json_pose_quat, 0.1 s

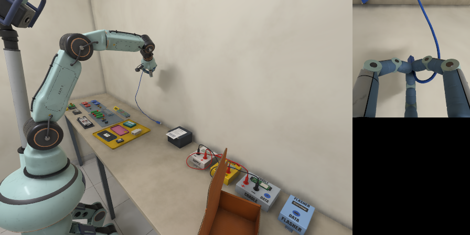R 614 163 399, 41 53 -74, 26 71 65, 2, tips 0 -7 132, 9 4 133, -9 4 133. Base. Camera -37 -824 629, 60 67 -43, 74 -67 1
{"arm": {"position": [0.614, 0.163, 0.399], "rotation": [0.153, 0.196, 0.913, 0.324], "gripper": 0.002, "thumb": [0.000, -0.007, 0.132], "index": [0.009, 0.004, 0.133], "middle": [-0.009, 0.004, 0.133]}, "base": [0.000, 0.000, 0.000]}

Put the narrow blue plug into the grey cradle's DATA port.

{"arm": {"position": [0.611, 0.165, 0.452], "rotation": [0.176, 0.217, 0.892, 0.356], "gripper": 0.000, "thumb": [0.000, -0.004, 0.129], "index": [0.001, 0.001, 0.128], "middle": [-0.002, 0.001, 0.128]}}
